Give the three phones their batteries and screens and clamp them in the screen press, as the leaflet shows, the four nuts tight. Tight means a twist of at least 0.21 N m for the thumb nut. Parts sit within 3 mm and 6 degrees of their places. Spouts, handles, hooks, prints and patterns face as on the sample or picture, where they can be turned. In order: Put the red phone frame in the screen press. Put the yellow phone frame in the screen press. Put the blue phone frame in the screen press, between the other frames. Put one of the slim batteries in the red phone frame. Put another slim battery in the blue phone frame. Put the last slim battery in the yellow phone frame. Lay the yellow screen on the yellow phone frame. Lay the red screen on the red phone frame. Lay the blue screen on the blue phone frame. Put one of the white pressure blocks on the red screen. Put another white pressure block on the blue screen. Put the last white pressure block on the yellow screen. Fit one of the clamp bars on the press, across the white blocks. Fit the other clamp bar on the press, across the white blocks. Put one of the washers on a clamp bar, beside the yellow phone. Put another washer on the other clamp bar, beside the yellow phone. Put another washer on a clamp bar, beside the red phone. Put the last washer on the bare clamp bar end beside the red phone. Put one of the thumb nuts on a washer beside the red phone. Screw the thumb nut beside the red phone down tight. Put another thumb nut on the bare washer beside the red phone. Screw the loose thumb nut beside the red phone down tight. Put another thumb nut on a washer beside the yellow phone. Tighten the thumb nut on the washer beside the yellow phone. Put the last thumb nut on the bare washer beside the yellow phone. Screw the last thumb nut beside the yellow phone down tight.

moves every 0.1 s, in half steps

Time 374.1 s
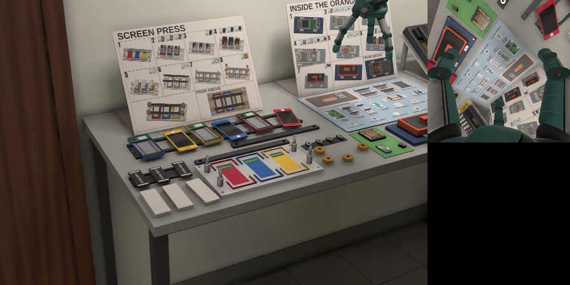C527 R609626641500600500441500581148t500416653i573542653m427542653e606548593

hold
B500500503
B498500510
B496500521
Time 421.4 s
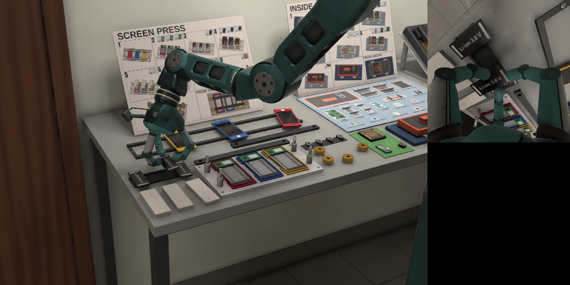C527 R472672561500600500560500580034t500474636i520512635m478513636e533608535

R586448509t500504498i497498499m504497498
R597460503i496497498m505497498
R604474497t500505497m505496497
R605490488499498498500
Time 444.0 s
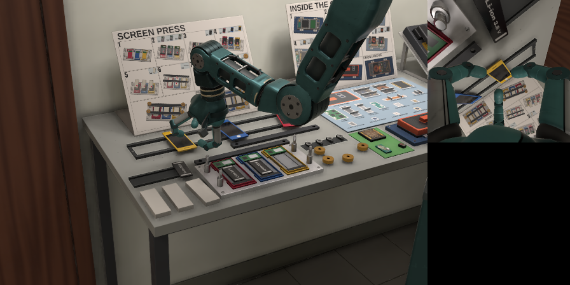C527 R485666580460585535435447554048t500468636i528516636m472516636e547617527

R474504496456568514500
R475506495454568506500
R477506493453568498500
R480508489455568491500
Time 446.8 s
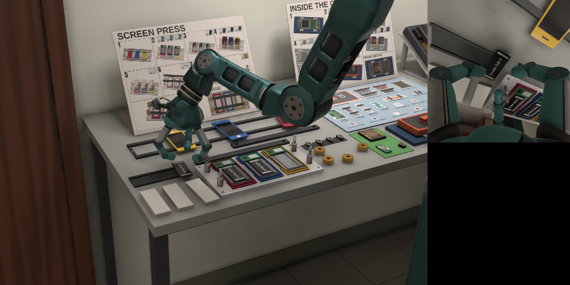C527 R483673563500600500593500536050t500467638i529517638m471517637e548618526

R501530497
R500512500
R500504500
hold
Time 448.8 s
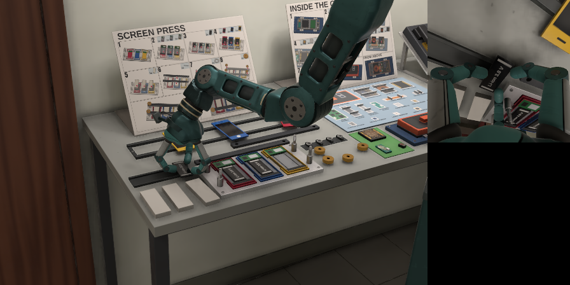C527 R483681563500600500593500536043t500470636i526515636m475515637e549618525

Rt500498501i499499499m501499499
Rt500501500i497498498m504498498
Rt500502499i497498497m504498497
Rm503498498
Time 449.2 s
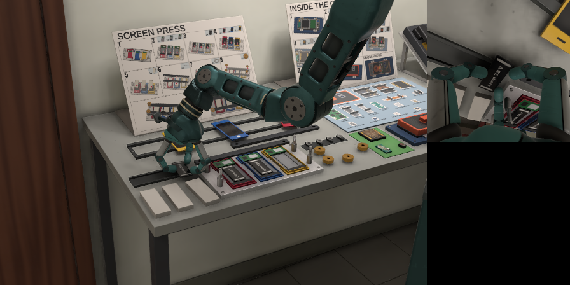C527 R483681563500600500593500536041t500469637i524514635m477514636e549618525

R500498500t500505498i496497499m504497499
R500482500
R501462502500502500500m504497499
R505438509500504500500t500506496i497497499m504497498
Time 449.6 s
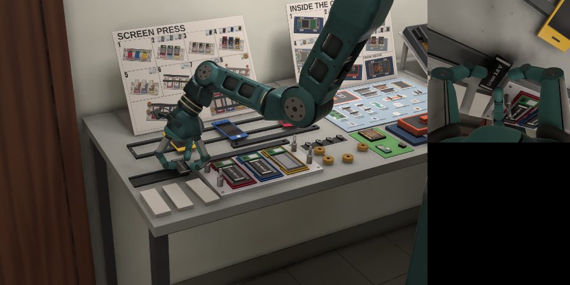C527 R483677563500600500593500536038t500469637i522513635m478513636e549618525

R515426516500506500500t500506497i495497498m506497497
R547440523500502500500
R582464527499498498500
R603488527499494498500
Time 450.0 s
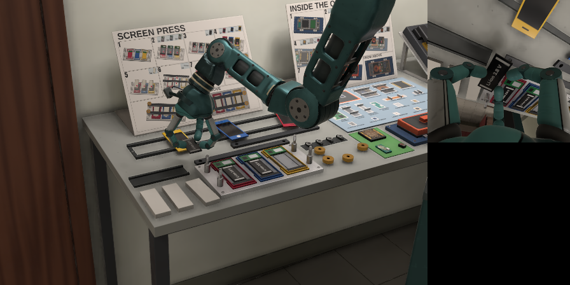C527 R492665567500600500594500534036t500468638i520512635m480512635e553619525

R607500521500490500500
R607510515499490498500
R609514512499490498500
R607518509499492498500
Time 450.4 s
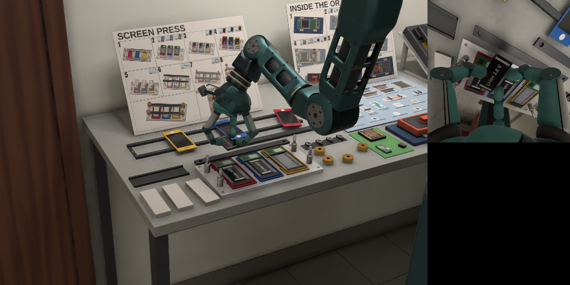C527 R515666571499600500591500541036t500468638i520512635m480511635e563622522

R607520507499494498500t500508496i498498499m502498499
R606522505499496498500i497498498m504498498
R603526502
R591528497
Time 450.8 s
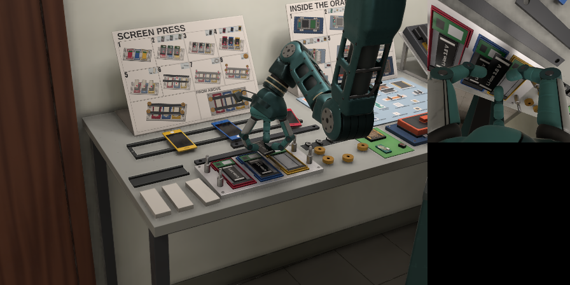C527 R537670572499600500590501543035t500468638i520511635m480511635e569623516

R575526493
R551520495
R528512496
R512506498
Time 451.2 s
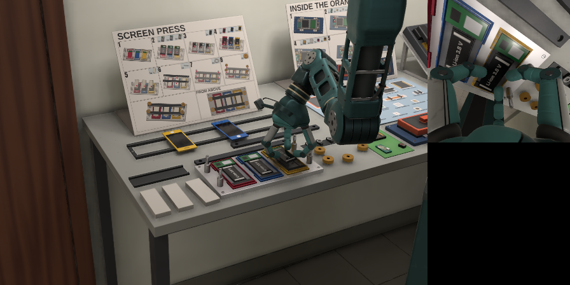C527 R549675571500600500590500543035t500468638i520511634m480511635e571623513

hold
hold
hold
hold
R503506501
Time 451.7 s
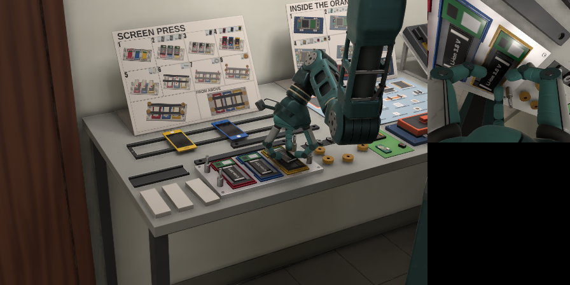C527 R549675571500600500590500543035t500468638i520511634m480511635e571623513

R508514504
R508514504
R503510501
R500506500
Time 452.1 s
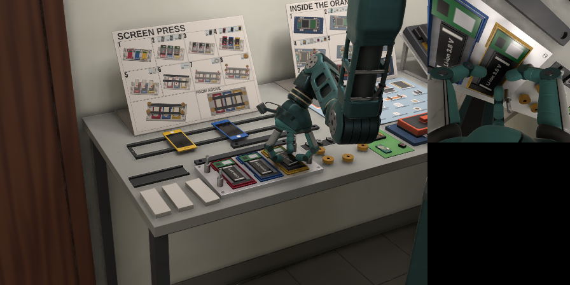C527 R550678571500600500590500543035t500468638i520511634m480511635e572623513

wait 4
R499498498
hold
hold
R499502498
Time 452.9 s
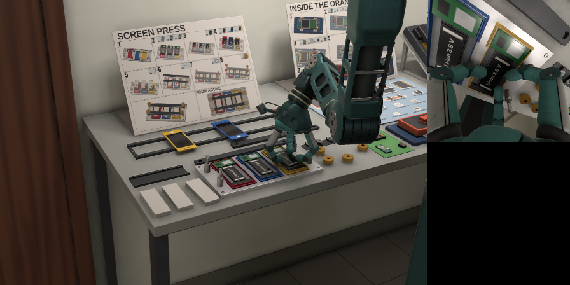C527 R550678571500600500590500543035t500468638i520511634m480511635e572623513

hold
hold
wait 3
Rt500507496i498499499m503498498
Rt500504498i503502502m498501501
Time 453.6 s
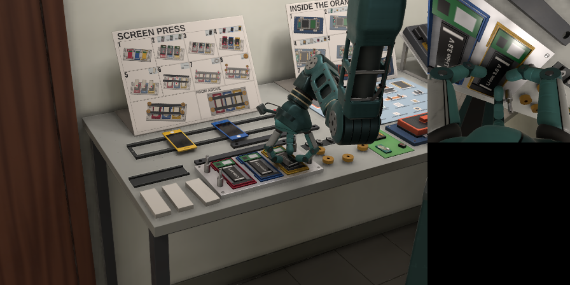C527 R550678571500600500590500543035t500468638i520511634m480511635e572623513

R500498500t500500499i507504503m493504502
Rt500499500i509505504m491505503
Ri509505503m491505503
R501500502i508504502m495503501
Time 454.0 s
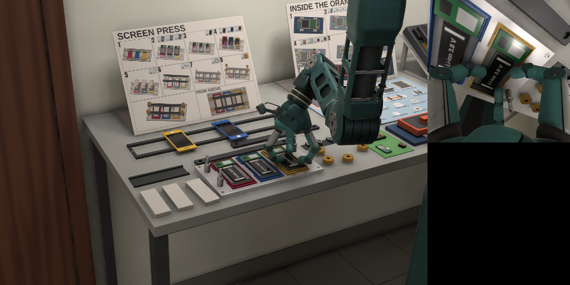C527 R550677570500600500590500544046t500467638i526515637m473516637e572623513

R501502502500502500500i507504501
Ri506503501m497502501
hold
R503502503i505503502
R503500503
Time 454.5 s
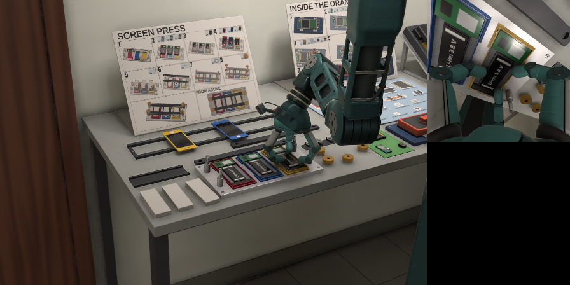C527 R550677571500600500590500543051t500467638i529517637m471517637e572623513

R503498503m498501502
R503492501i503502502
R503484501m501500500
R500484500i499500500m502499499
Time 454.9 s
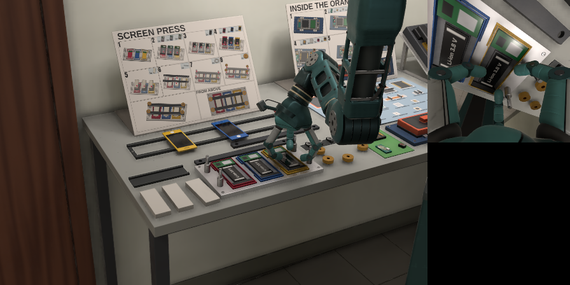C527 R550675571500600500590500543054t500467638i533519639m470518639e572623513

R500488500i497498499
R499492498i496498498
R500496500i496498499
hold
hold
